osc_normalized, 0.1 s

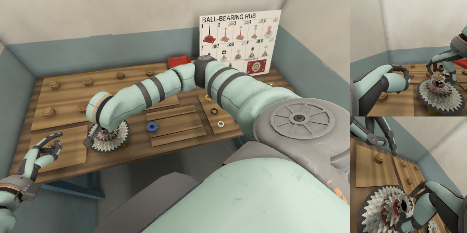R 429 -8 105, 0 0 -100, 97 24 0, 29, tips 14 12 91, 13 69 92, 5 38 53. L 388 110 137, 17 -68 -71, -98 -5 -19, 0, tips 28 -65 80, 24 -92 101, 4 -34 54. Base. Camera 94 -42 578, 41 -34 -84, -58 -81 5

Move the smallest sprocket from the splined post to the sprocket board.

[-0.001, 0.000, 0.005, 0.000, 0.000, 0.000, 0.64, 0.000, 0.000, 0.000, 0.000, 0.000, 0.000, 0.000, 0.000, 0.000, 0.000, 0.000, 0.000, 0.000, 0.000, 0.000, 1.00, 0.000, 0.000, 0.000, 0.000, 0.000, 0.000, 0.000, 0.000, 0.000, 0.000, 0.000, 0.000]
